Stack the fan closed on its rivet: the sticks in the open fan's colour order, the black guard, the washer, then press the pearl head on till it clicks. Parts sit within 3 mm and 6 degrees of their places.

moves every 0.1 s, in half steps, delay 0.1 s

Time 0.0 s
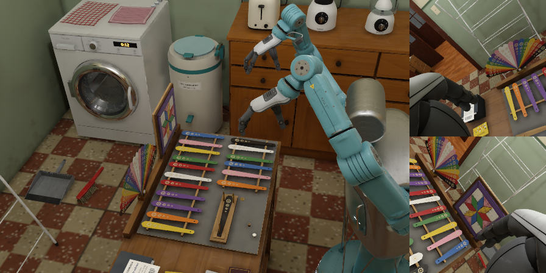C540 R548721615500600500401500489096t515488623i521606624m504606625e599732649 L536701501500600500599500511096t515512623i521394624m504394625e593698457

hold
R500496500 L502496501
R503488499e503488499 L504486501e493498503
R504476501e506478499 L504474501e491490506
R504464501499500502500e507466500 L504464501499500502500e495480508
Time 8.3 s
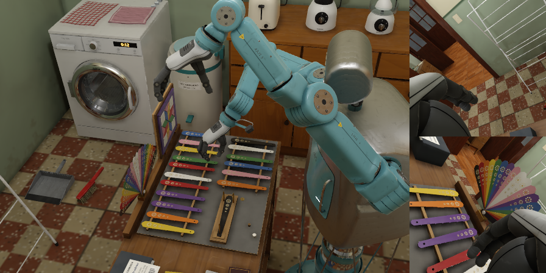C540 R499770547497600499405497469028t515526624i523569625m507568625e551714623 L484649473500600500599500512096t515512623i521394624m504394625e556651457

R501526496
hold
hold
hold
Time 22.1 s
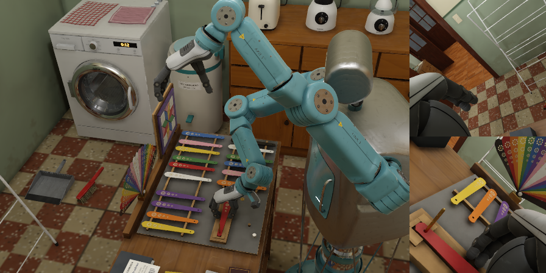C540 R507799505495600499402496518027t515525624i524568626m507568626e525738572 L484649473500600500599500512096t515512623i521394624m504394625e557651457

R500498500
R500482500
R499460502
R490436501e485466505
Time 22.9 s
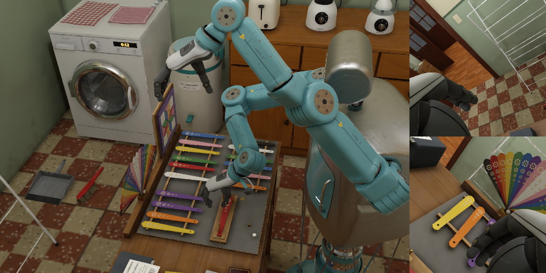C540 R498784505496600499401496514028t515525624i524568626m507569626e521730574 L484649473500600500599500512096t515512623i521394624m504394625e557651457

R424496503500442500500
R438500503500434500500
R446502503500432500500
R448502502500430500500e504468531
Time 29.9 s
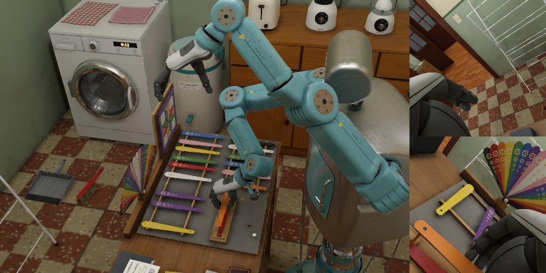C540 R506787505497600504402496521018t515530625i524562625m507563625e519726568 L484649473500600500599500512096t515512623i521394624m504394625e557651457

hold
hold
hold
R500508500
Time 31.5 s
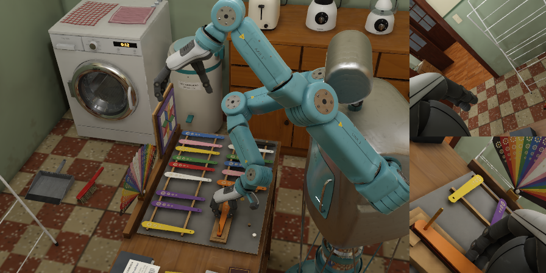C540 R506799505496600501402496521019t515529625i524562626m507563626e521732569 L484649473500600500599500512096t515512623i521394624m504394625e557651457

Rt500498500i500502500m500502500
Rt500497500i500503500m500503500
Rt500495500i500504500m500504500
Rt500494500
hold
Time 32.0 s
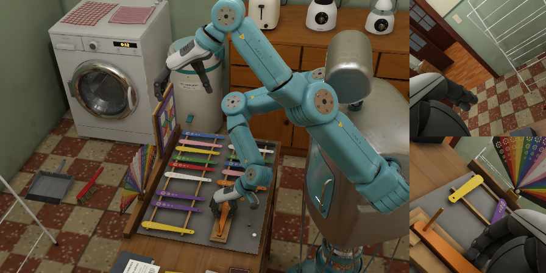C540 R506799505496600501402496521025t515527625i524566625m507567626e521732569 L484649473500600500599500512096t515512623i521394624m504394625e557651457

Rt501496500
R500498500t501497500
R500480500
R497458501t500499500e492476504
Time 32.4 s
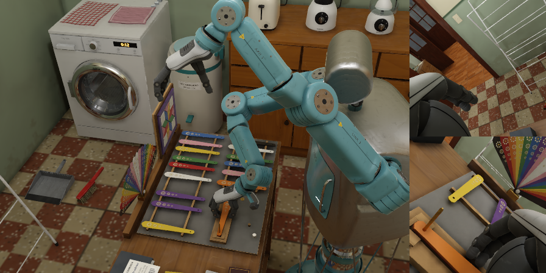C540 R507799505496600501402496521031t516522625i524568625m507568626e521732569 L484649473500600500599500512096t515512623i521394624m504394625e557651457

R488434497t499502500e488460504
R471422493t499503500e487452506
R438442485500490500500e488456507 Le498500499
R408470480500478500500t500502500e493464510
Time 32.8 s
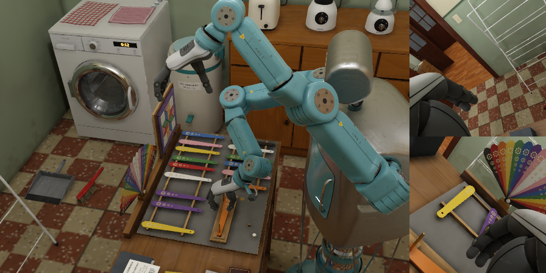C540 R504787505496600501402496521030t515523625i524568625m507568626e519725570 L484649473500600500599500512096t515512623i521394624m504394625e557651458

R404490478498458499500e497470522
R418496482498440499500e500474536 Le502500501
R434500488499432502500e502478540
R443500489499430502500e504480534
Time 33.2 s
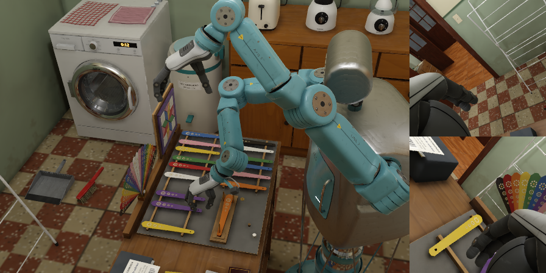C540 R486783500497600500400497494028t515525625i524568625m507568626e518718574 L484649473500600500599500512096t515512623i521394624m504394625e556651456

R447502489498430499500e503480524
R448502488498430499500e500480512
R452502490498436499500e497482498
R457502493498442499500e494478484
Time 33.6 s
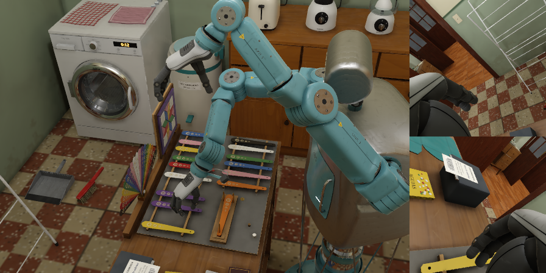C540 R474783498498600498416498446028t515525625i524568625m507568626e519714578 L484649473500600500599500512096t515512623i521394624m504394625e557651457

R459504492497448501500e493488474
R461510491499452502500
R463516490499454502500
R469526492500452500500
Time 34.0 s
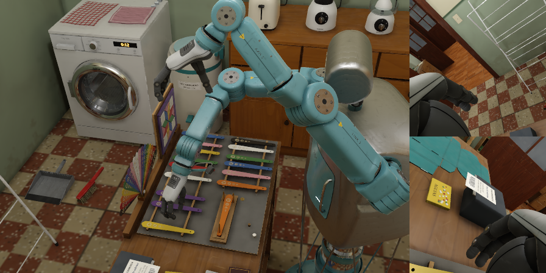C540 R465784496499600497442497419028t515525625i524568625m507568626e518713574 L484649473500600500599500512096t515512623i521394624m504394625e557651457

R474538495500452500500e510576442
R481550497500454500500
R490552501500466500500
R497542501499482502500
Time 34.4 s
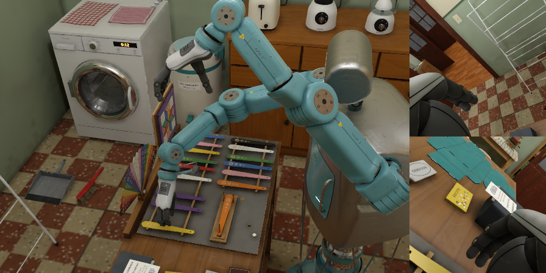C540 R460791495501600496472497404028t515525625i524568625m507568626e519727561 L484649473500600500599500512096t515512623i521394624m504394625e557651457

R499528502
R499514502
hold
hold
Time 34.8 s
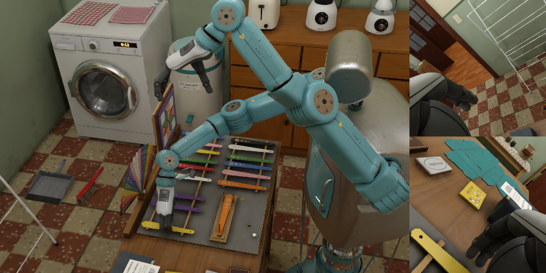C540 R460797495501600496479496402028t515525625i524568625m507568626e520731554 L484649473500600500599500512096t515512623i521394624m504394625e557651457

hold
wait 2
R499508502
R499514502
R500518500
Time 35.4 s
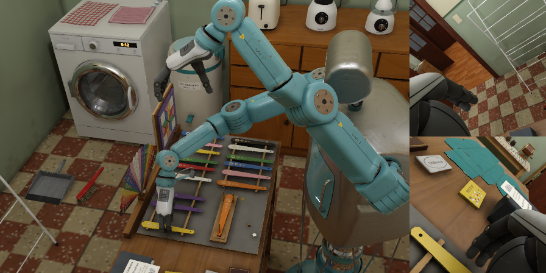C540 R459798495501600496479496402028t515525625i524568625m507568626e521731554 L484649473500600500599500512096t515512623i521394624m504394625e557651457

R500516500
R499514502
R500510500500502500500t500503500i500497500m500496500
Rt500506500i500495500m500494500
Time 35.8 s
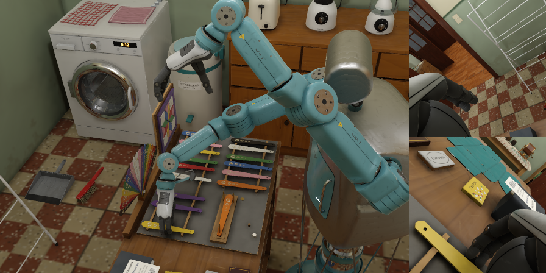C540 R459801495501600496479496402028t515525625i524568625m507568626e521732550 L484649473500600500599500512096t515512623i521394624m504394625e557651457

R499502502i500494500m500494500
Rt500506500
Rt500504499m500497499
Rt500505498i499499499
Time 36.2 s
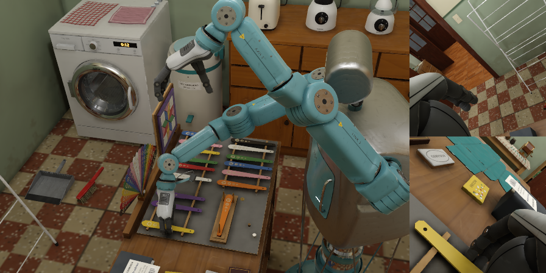C540 R459802495501600496478496402019t516529625i524563626m507563626e522733550 L484649473500600500599500512096t515512623i521394624m504394625e557651457

R500498500t500507498i499496499m499495498
R500482500
R500462500
R504436501
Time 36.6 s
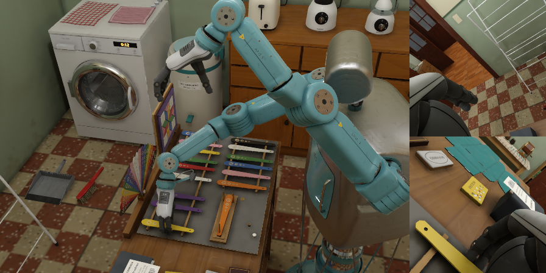C540 R459799495501600496478496402018t516529625i524562626m506562626e521732552 L484649473500600500599500512096t515512623i521394624m504394625e557651457

R511422502
R527430506502510501500e488454583
R547448509503520499500e496452593
R559466512501528498500e502452588
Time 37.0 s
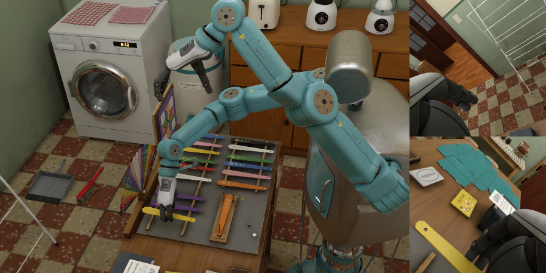C540 R463785496500600497474497404018t515529625i524562626m506562626e519725565 L484649473500600500599500512096t515512623i521394624m504394625e557651457

R556480510500538500500
R552494508500548500500
R551500507499552497500e508480539
R548500507499554497500
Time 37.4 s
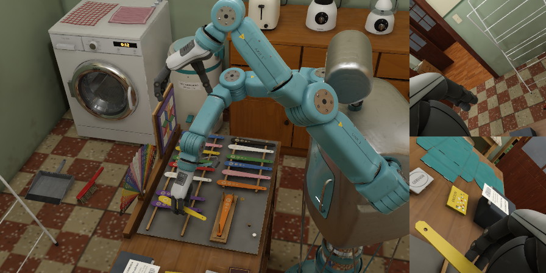C540 R474782499498600498447498415018t515529625i524562626m506562626e519715580 L484649473500600500599500512096t515512623i521394624m504394625e557651457

R545500508500558500500
R545498508502564501500
R545498508502566501500
R546498506501566503500
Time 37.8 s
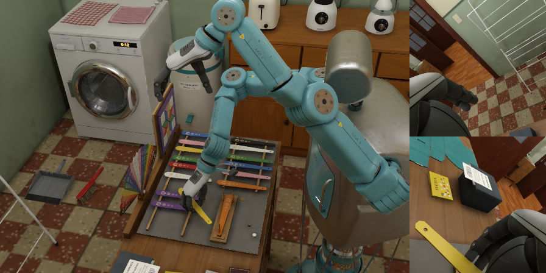C540 R484782501498600500417498445018t515529625i524562626m506562626e521717584 L484649473500600500599500512096t515512623i521394624m504394625e557651457

R548500507502566504500e494520465
R549500509503566502500e492518454
R554502512503564499500e494522448
R562502512503564499500
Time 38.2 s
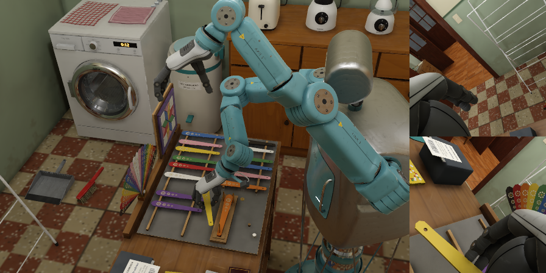C540 R494782502497600502401497489018t515529625i524562626m506562626e520722578 L484649473500600500599500512096t515512623i521394624m504394625e557651457

R560502511503552499500t499507499
R548506510503532499500
R532508506503514499500
R517506504
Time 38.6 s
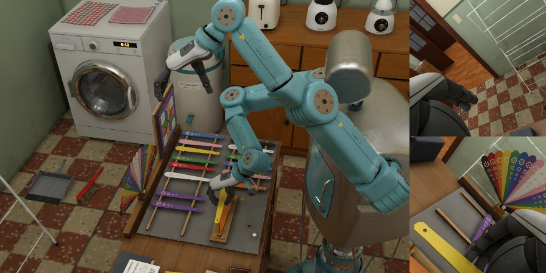C540 R505782505497600504402496520018t515529625i524561626m506562626e520728570 L484649473500600500599500512096t515512623i521394624m504394625e557651457

hold
hold
hold
R500508500
R500516500500502500500
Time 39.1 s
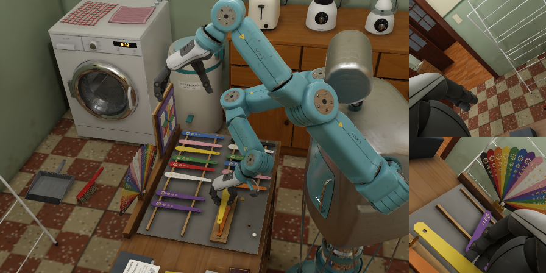C540 R506783505497600504402496521018t514529625i524561626m506562626e520729569 L484649473500600500599500512096t515512623i521394624m504394625e557651457

R501518498
R501514498
R500510500
hold
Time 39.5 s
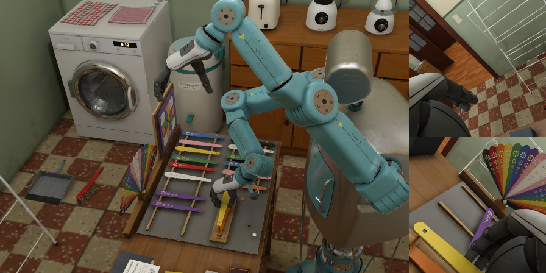C540 R506786505497600505402496522018t514529625i524561626m506562626e521731569 L484649473500600500599500512096t515512623i521394624m504394625e557651457

hold
hold
R500502500
R500504500500502500500
R500506500
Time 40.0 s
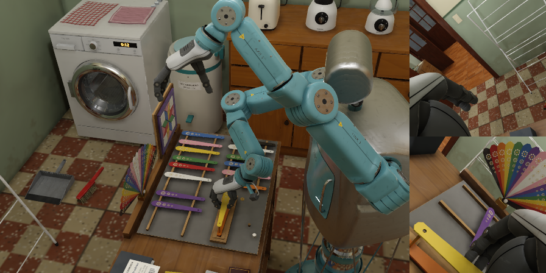C540 R506787505497600504402496522018t514529625i524561626m506562626e521731569 L484649473500600500599500512096t515512623i521394624m504394625e557651457

R500506500
R500504500
Rt501507498m500497499
hold
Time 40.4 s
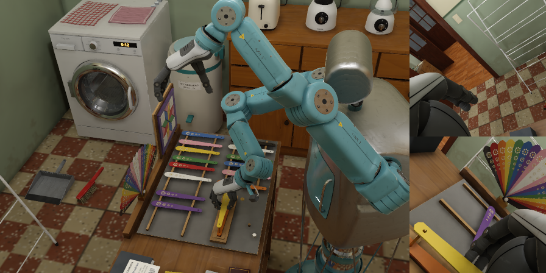C540 R506788505497600505403496523018t514529625i524561626m506562626e521732569 L484649473500600500599500512096t515512623i521394624m504394625e557651457

hold
R500508500499500502500
R500516500
R499522502497500501500e502504504
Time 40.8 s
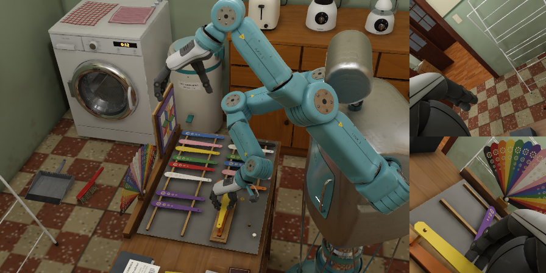C540 R506789505497600504403496523018t515529625i524561626m506562626e521732569 L484649473500600500599500512096t515512623i521394624m504394625e557651457

R500522500494498501500
R500524500494500501500
R500526500494500501500
R499526502
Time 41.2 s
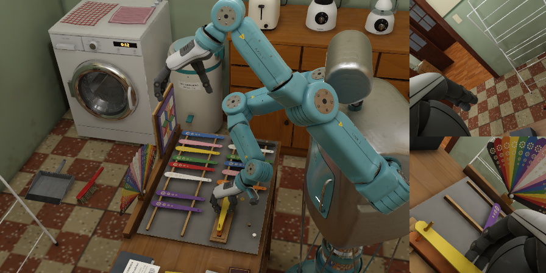C540 R506794505496600501403496523018t515529625i524561626m506562626e522734570 L484649473500600500599500512096t515512623i521394624m504394625e557651457

R500524500497500501500
R500520500497500501500
R500514500t500505499i500498499m500497499
R500508500t500502500i500499500m500499500
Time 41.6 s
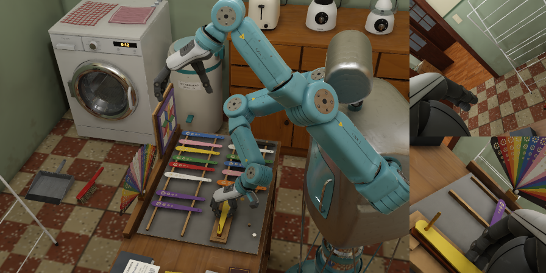C540 R506798505496600499403496522018t515529625i524561626m506562626e523736571 L484649473500600500599500512096t515512623i521394624m504394625e557651457

Rt500499500i500501500m500501500
Rt500499500i500501500m500502500
R500500500t500498500i500502500m500502500
Rt500497500i500503500m500503500
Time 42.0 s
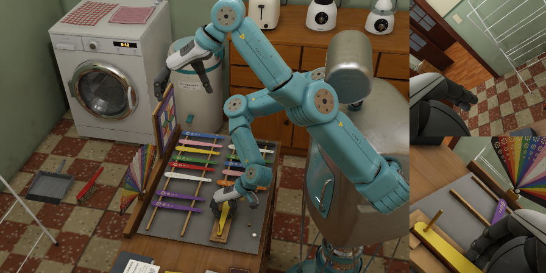C540 R506799505496600499403496522020t515528625i524563626m506564626e524737571 L484649473500600500599500512096t515512623i521394624m504394625e557651457

Rt500495500i500506500m500506500
Rm500504500
Rt501497499i500503500m500502499
hold
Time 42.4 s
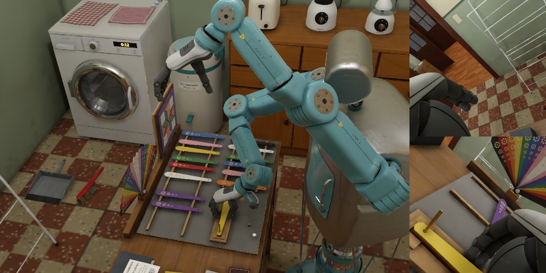C540 R506799505496600499403496522030t515523625i524568626m506569626e524737571 L484649473500600500599500512096t515512623i521394624m504394625e557651457

R500496500t500501500
R500480500t500502500
R499458502e489476505
R497434512e486462517
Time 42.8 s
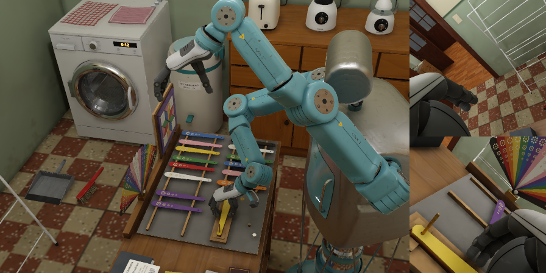C540 R506796505496600499403496522030t515524624i524569626m506568625e523736571 L484649473500600500599500512096t515512623i521394624m504394625e557651457

R489424531t500501500e490456537
R478442567e502458573
R466472602500498500500e521462610
R460492620500484500500e544460637
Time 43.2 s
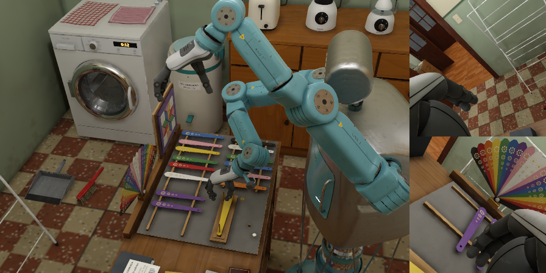C540 R503783515495600499403496522029t515525624i524569626m506568625e522728579 L484649473500600500599500512096t515512623i521394624m504394625e557651457

R460498620500468500500e566456644
R464500610501450498500e584452639
R467500601501438498500e595454622
R471500591500432500500e594456598
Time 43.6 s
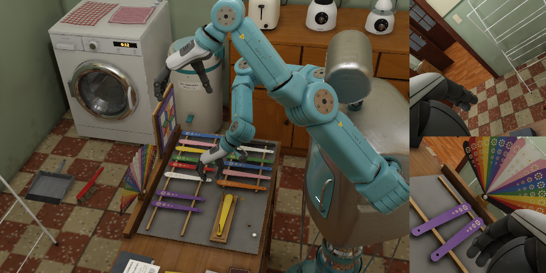C540 R495783539497600498400497495029t515525624i524569626m506568625e535719608 L484649473500600500599500512096t515512623i521394624m504394625e557651457

R472500582500430500500 Le498502499
R475498570500438500500
R479498558499446502500
R480500552499450502500
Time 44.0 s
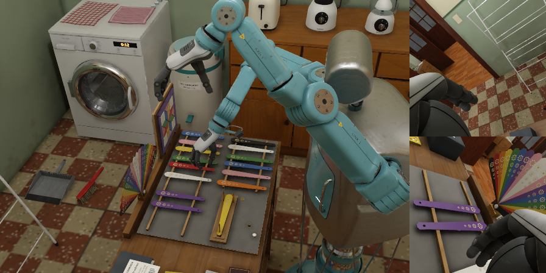C540 R490783555498600497413497451029t515525624i524569626m506568625e551711624 L484649473500600500599500512096t515512623i521394624m504394625e557651457

R481500550500454500500e510478507
R483498548500458500500e502484501
R482498546500460500500
R482504553502454501500e497520498
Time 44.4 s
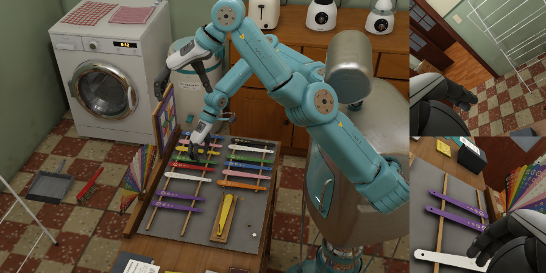C540 R486783566499600496433496426029t515525624i524569626m506568625e554707626 L484649473500600500599500512096t515512623i521394624m504394625e557651457

R479512561500446500500e487530491
R481524562500444500500
R483546548500448500500
R488564533500456500500
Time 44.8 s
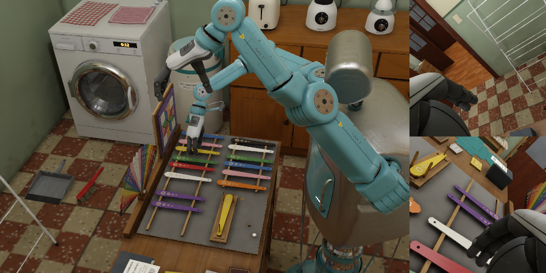C540 R482786578500600496464497407029t515525624i524569626m506568625e552712624 L484649473500600500599500512096t515512623i521394624m504394625e557651457

R493560517500474500500
R497542505502490501500
R499522502
hold
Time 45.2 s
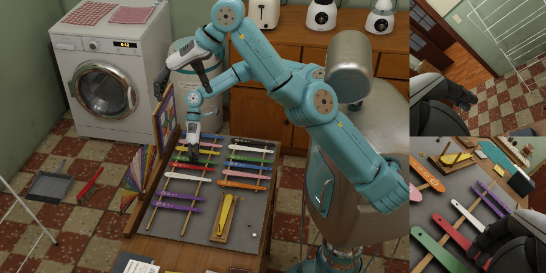C540 R481797581501600496480496402029t515525624i524569626m506568625e545719618 L484649473500600500599500512096t515512623i521394624m504394625e557651457

hold
R501508498
R502514497
R502518497
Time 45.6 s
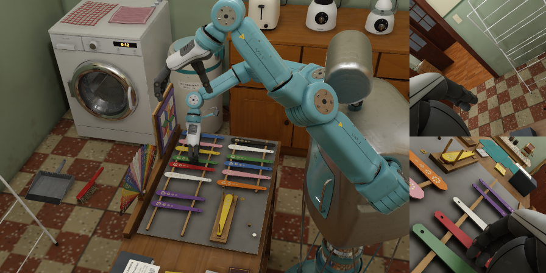C540 R481799581501600497479497402029t515525624i524569626m506568625e545720617 L484649473500600500599500512096t515512623i521394624m504394625e557651457

R501516498500502500500
R500514500
R498510499t500502500i500496500m500497500
Rt500504500i500494500m500495500
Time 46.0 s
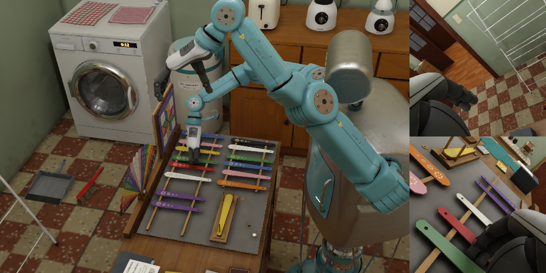C540 R481802581501600497478497402028t515525624i524569626m506568625e544722617 L484649473500600500599500512096t515512623i521394624m504394625e557651457

Rt500504500i500494500
Rt500504500i500495500m500495500
Rt500504500
Rt500502499m500500499
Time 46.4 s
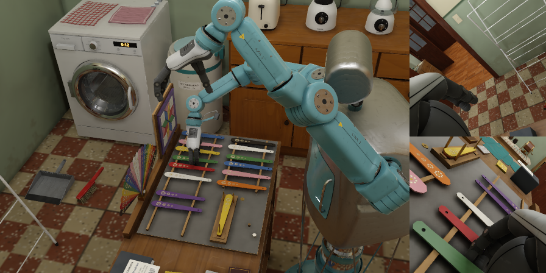C540 R481802581501600497478497402019t515528625i524562626m506563625e544722616 L484649473500600500599500512096t515512623i521394624m504394625e557651457

R502498501t500504499i499498499m500499499
R502484501
R500462500t500505499i499496499m500497500
R501436496
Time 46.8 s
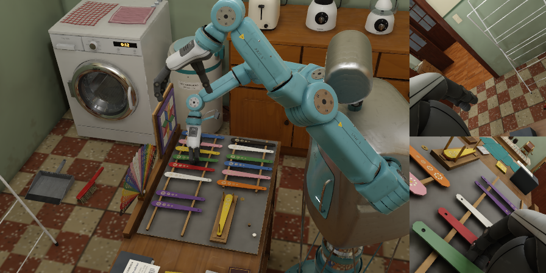C540 R482800581501600497479497402019t515529624i524562626m506563625e545721617 L484649473500600500599500512096t515512623i521394624m504394625e557651457

R504418486i500497499e516458520
R515422455m500498499e514458519
R526438424500502500500e513466513
R533466402500520500500e514476512
